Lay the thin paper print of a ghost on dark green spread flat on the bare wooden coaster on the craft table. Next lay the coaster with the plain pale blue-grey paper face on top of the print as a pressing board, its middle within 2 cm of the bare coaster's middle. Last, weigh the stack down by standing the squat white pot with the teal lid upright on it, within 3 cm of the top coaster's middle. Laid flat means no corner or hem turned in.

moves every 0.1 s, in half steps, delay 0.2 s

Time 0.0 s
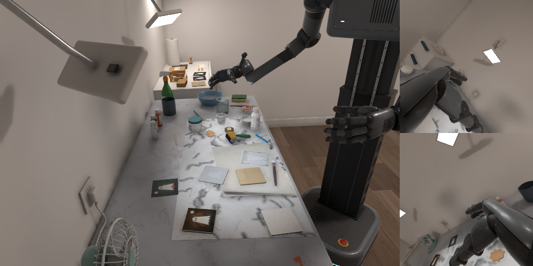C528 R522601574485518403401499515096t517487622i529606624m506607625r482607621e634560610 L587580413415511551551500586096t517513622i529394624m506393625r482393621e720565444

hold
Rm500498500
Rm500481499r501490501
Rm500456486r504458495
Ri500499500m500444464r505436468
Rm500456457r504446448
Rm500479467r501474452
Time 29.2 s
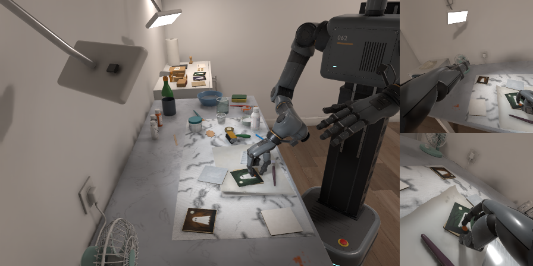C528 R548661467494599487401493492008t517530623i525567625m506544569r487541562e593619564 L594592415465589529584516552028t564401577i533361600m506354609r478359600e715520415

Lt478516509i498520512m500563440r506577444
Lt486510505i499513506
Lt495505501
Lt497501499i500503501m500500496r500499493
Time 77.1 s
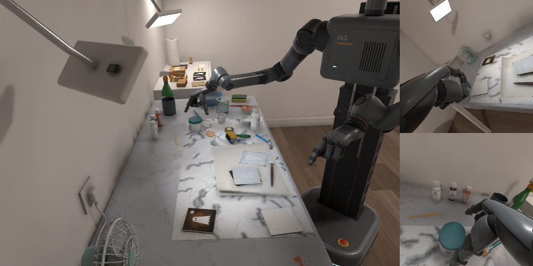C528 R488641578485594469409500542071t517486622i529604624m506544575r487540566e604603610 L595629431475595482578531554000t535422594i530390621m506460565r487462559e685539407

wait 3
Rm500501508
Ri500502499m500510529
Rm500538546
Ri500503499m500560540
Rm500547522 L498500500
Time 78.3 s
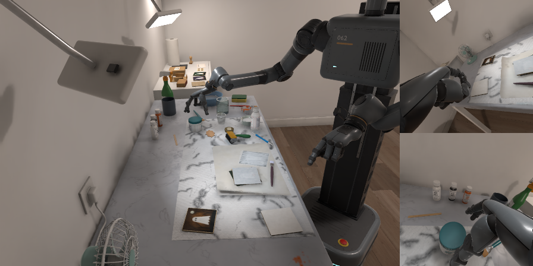C528 R487641578485594469409500542096t517487622i529606623m506602625r487540566e604603609 L595629431475595482578531554000t535422594i530390621m506460565r487462559e685539407

R498516492
R496528486
R493536482
R493540480t500504501i500496501m500495500
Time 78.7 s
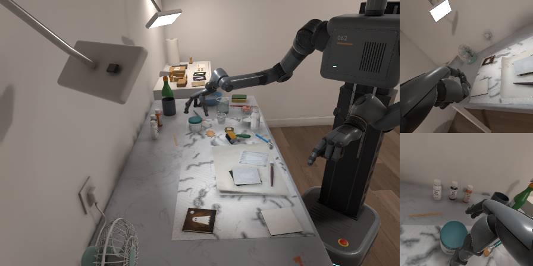C528 R487643577485594469409500542096t517487622i529606623m506607625r487540566e604604609 L595629431475595482578531554000t535422594i530390621m506460565r487462559e685539407

R493538484i500498500m500498500
R496534488t500502501i500499500
R496528490t500503501i500498501m500498500
R498522492i500498501e494502496
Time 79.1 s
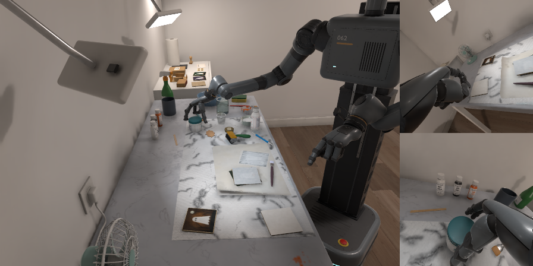C528 R486651574485594469409500542096t517489622i529603624m506604625r487540566e603607605 L595629431475595482578531554000t535422594i530390621m506460565r487462559e685539407

Re496498500
R500502500
hold
Rt500503500i500499499m500495500
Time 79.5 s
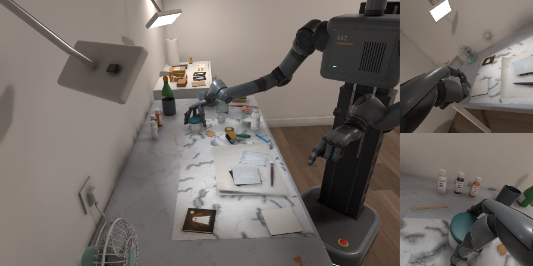C528 R485655572485594469409500542093t517491623i528599626m506602625r487540566e602607603 L595629431475595482578531554000t535422594i530390621m506460565r487462559e685539407

Rt500505500i500499499
Rt500505500i500503499m500495500
Rt500505500i501507498m500495500
Rt500505500m500495500
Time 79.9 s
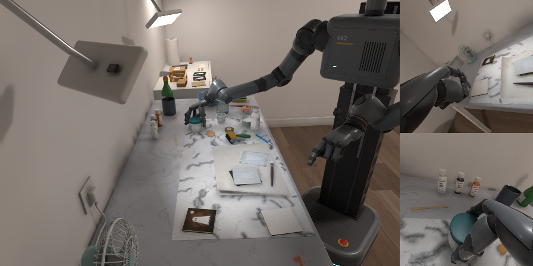C528 R485655572485594469409500543084t517496624i528595627m506598624r487540566e602607603 L595629431475595482578531554000t535422594i530390621m506460565r487462559e685539407

Rt500505500m500495500
Rt500505500m500495500
Rt500505500m500495500
Rt500505500m500495500
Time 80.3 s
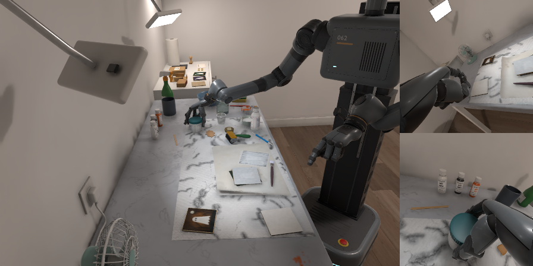C528 R485655572485594469409500542078t517502624i528600625m506592624r487540566e602607603 L595629431475595482578531554000t535422594i530390621m506460565r487462559e685539407

Rt500499500m500495500
Rm500495500
Rm500495500
Rm500495500
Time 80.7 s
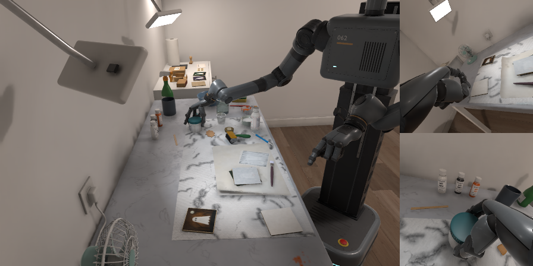C528 R485655572485594469409500543072t517505624i528600625m506586624r487540566e602607603 L595629431475595482578531554000t535422594i530390621m506460565r487462559e685539407

Rm500499500
Rt500507500i500499500m500498499
Rt500515500i500495501m500495499r500500497
Rt501522499i500492502m500491498
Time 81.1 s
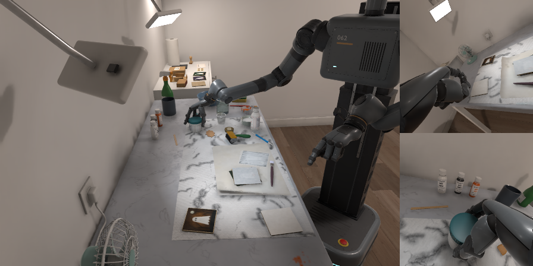C528 R485655572485594469409500543072t517503624i528601625m506582625r487540566e602607603 L595629431475595482578531554000t535422594i530390621m506460565r487462559e685539407

Ri500495501m500490498r500500497
Rt501519499i500495500m500489498r500500497
Rm500488498r500500497
hold
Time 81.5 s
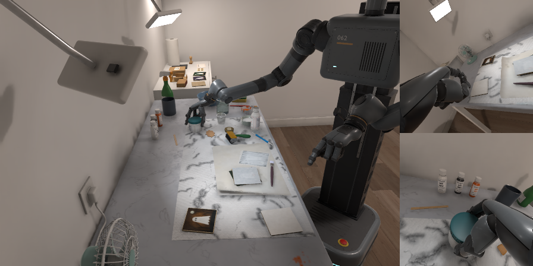C528 R485655572485594469409500543064t517508624i528594627m506582624r487540563e602607603 L595629431475595482578531554000t535422594i530390621m506460565r487462559e685539407

Ri500501500m500487498r500500497
hold
R500494500
R500480500i500499500r500501498
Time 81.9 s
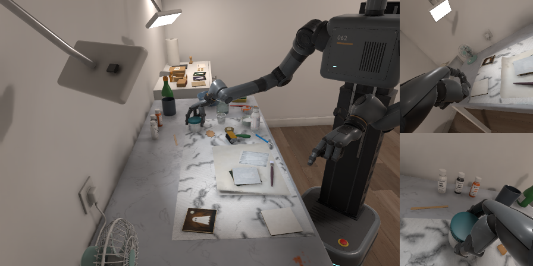C528 R485655572485594469409500543062t517509624i528592627m506583625r487540560e602607603 L595629431475595482578531554000t535422594i530390621m506460565r487462559e685539407

R500460500t500518498i500497500m500485497
R500438498
R507430484500496500500r500501499
R523436455500490500500
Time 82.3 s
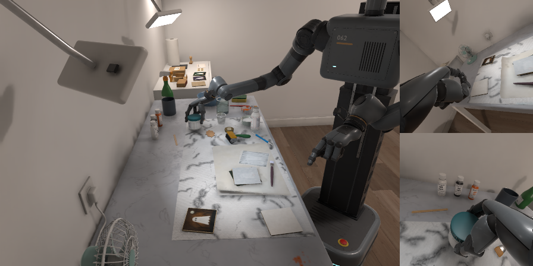C528 R485649572485594469410500543061t517510624i528591627m506583625r487541558e602607604 L595629431475595482578531554000t535422594i530390621m506460565r487462559e685539407

R534454431500486500500
R541478415500484500500e504502500 L502500500
R545494408500484498500
R545498408500482498500
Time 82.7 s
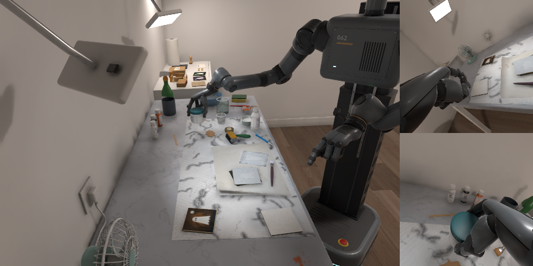C528 R490638561487594468407499536061t517510624i528591627m506583625r487542557e602605606 L595629431475595482578531554000t535422594i530390621m506460565r487462559e685539407

R545498406498482500500
R545500406500482500500
R545500406500482500500e493510482
R545498408498482500500i501500500m500484497r500501499e489508482
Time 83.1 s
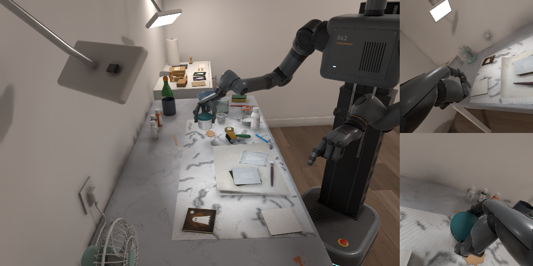C528 R501638541492594467403500524061t517510624i528590627m506583625r487542557e602607603 L595629431475595482578531554000t535422594i530390621m506460565r487462559e685539407

R545500408498482500500e489512478
R545500408500482500500e485514472
R545498406500482500500e483514469
R545498406500482500500e483512465
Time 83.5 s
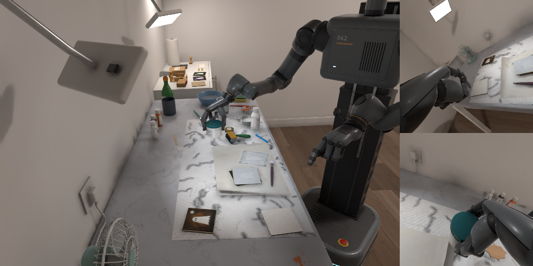C528 R510638521496594466401499510061t517510624i528591626m506583625r486543556e601610599 L595629431475595482578531554000t535422594i530390621m506460565r487462559e685539407

R545498408498482498500e483512463
R545500408498482498500e481512461
R545500408500482500500
R545498406500482500500
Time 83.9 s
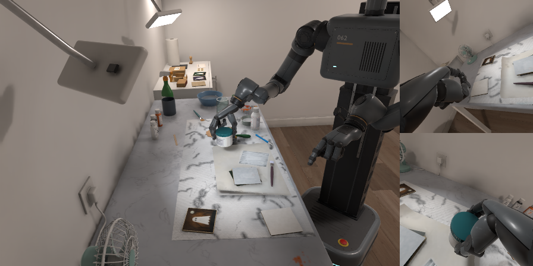C528 R520638501501594466400500497061t517510624i528591626m506584625r486543556e597613591 L595629431475595482578531554000t535422594i530390621m506460565r487462559e685539407

R545498406500482500500
R545498408498482500500
R543502417498484500500
R538508427500486500500e487504458
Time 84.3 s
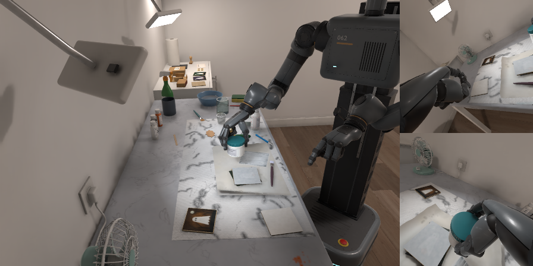C528 R530638481505594467401500484061t517510624i528591626m506584625r486543556e593616581 L595629431475595482578531554000t535422594i530390621m506460565r487462559e685539407

R528520445500488500500e489502470
R517534467e499504484
R509540484
R504536496498498500500i501499500
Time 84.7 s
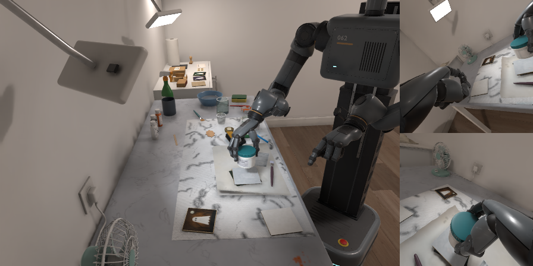C528 R537642467508594467403500475061t517510624i528591626m506584625r486543556e590617571 L595629431475595482578531554000t535422594i530390621m506460565r487462559e685539407

R502528500i501499500
R500514502500500500500i501499500
Ri501500500
Ri501500500
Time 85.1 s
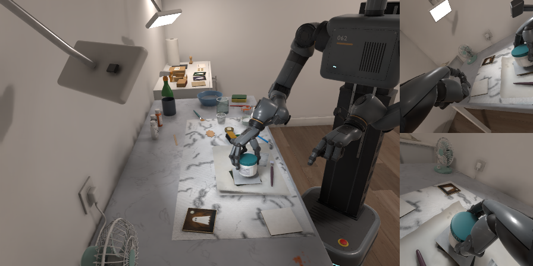C528 R538649466509594467404500474061t517510624i528591626m506584625r486543556e592618571 L595629431475595482578531554000t535422594i530390621m506460565r487462559e685539407

Ri501500500
R500502500i501500500
R502508502i501499500
R504514504i501499500
R506516504i501499500
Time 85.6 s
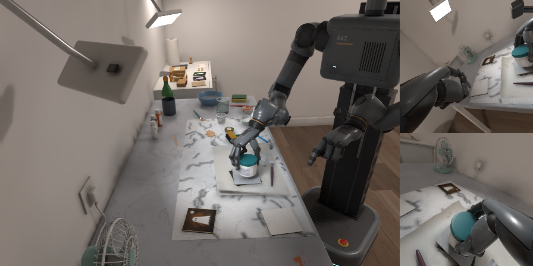C528 R538650466509594467403500474061t517510624i528591626m506584625r486543556e592618571 L595629431475595482578531554000t535422594i530390621m506460565r487462559e685539407

R504512502t500510499i501500500m500490498
R502506500t500502500m500498500
Rt500499500i500501500m500501500
Rt500499500i500502500m500502500
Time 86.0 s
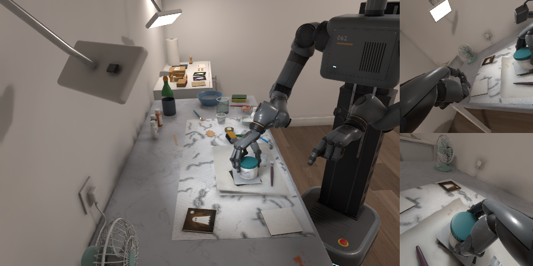C528 R539653466509594467403500474061t517509624i528591626m506584625r486543556e593618572 L595629431475595482578531554000t535422594i530390621m506460565r487462559e685539407

Rt500498500i500503500m500502500
Rt500498500i500504500m500502500
Rt500489500i501508499m500510500r500499503
R500500502t500486500i501509499m500516500r500498506
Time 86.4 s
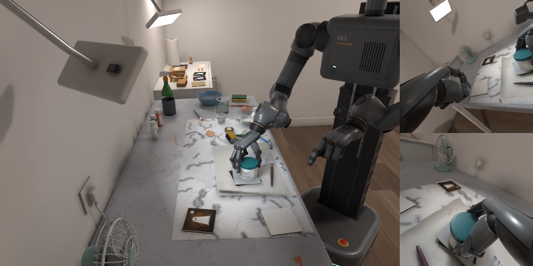C528 R539653466509594467403500474066t517507624i528593626m506586625r486543556e593618571 L595629431475595482578531554000t535422594i530390621m506460565r487462559e685539407

Rt500487500i501508498r500498507
Ri501505498r500498506
Ri500504499r500499505
hold
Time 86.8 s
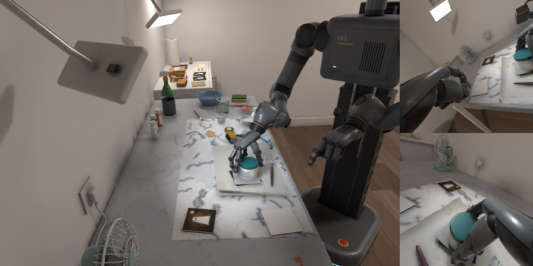C528 R539653466509594467403500474092t517493624i529603625m506601625r487541562e593618572 L595629431475595482578531554000t535422594i530390621m506460565r487462559e685539407

Ri500502499
Ri500499500
Ri500497501r500500501
Ri500497501
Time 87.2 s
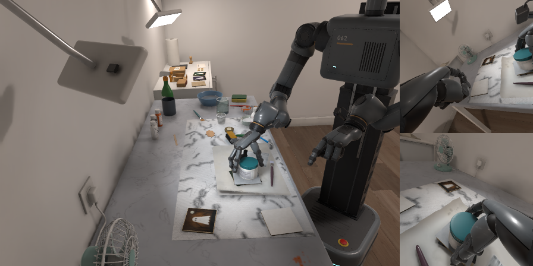C528 R539653466509594467403500474095t517492623i529605624m506602625r487540566e593618572 L595629431475595482578531554000t535422594i530390621m506460565r487462559e685539407

hold
R500494502t500496499i500502500m500504500
R498482506t500495499i500504499m500505500
R496466512
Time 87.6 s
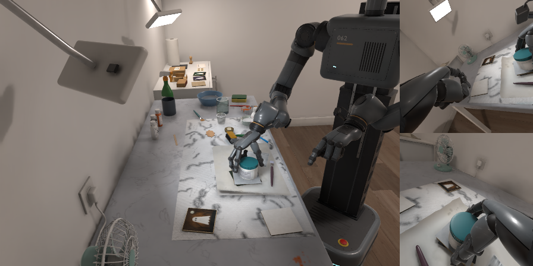C528 R539653466509594467403500474093t517492623i529602625m506602625r487540567e593618572 L595629431475595482578531554000t535422594i530390621m506460565r487462559e685539407

R495452518
R493444522
R489442526e483488517
R479442531
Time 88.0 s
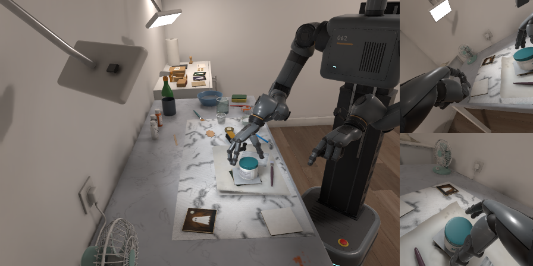C528 R538644469509594467403500474096t517488622i529606624m506607625r487540567e593618573 L595629431475595482578531554000t535422594i530390621m506460565r487462559e685539407

R465444541
R454446550
R446446556
R444450556
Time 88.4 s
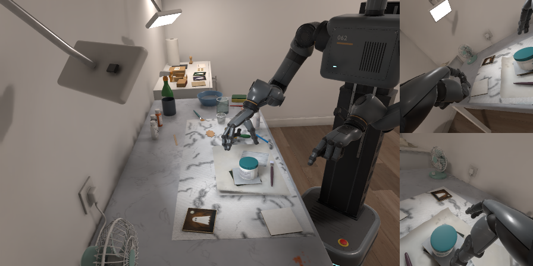C528 R532632477509594467403500474096t517487622i529606624m506607625r487540567e589615577 L595629431475595482578531554000t535422594i530390621m506460565r487462559e685539407

R450456550
R459464541
R471474529
R483484519
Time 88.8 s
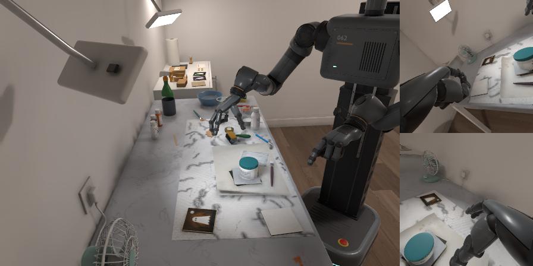C528 R521622488509594467404500474096t517487622i529606624m506607625r487540567e585611583 L595629431475595482578531554000t535422594i530390621m506460565r487462559e685539407

R492492508
R498498502
hold
hold
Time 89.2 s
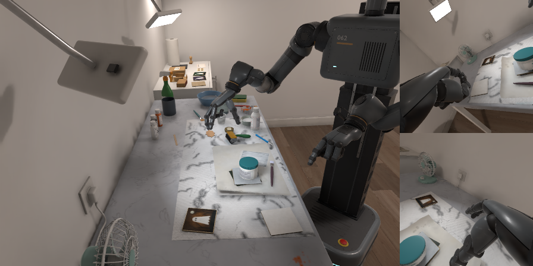C528 R518619492509594467404500474096t517487622i529606624m506607625r487540567e583609585 L595629431475595482578531554000t535422594i530390621m506460565r487462559e685539407

hold
hold
hold
hold
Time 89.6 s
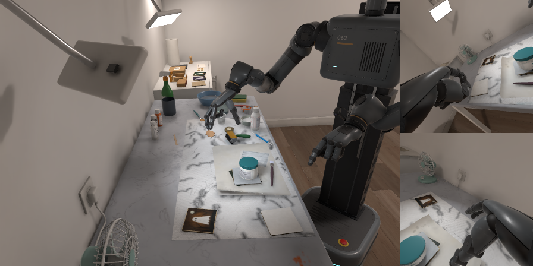C528 R518619492509594467404500474096t517487622i529606624m506607625r487540567e583609584 L595629431475595482578531554000t535422594i530390621m506460565r487462559e685539407

hold
hold
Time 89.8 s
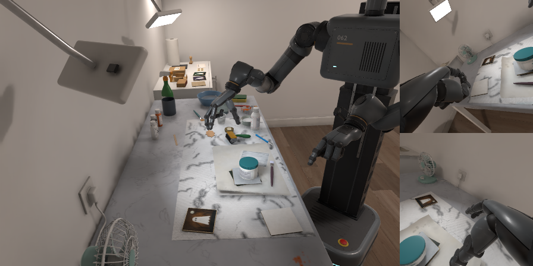C528 R518619491509594467404500474096t517487622i529606624m506607625r487540567e583609584 L595629431475595482578531554000t535422594i530390621m506460565r487462559e685539407

hold
hold
hold
hold
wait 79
done
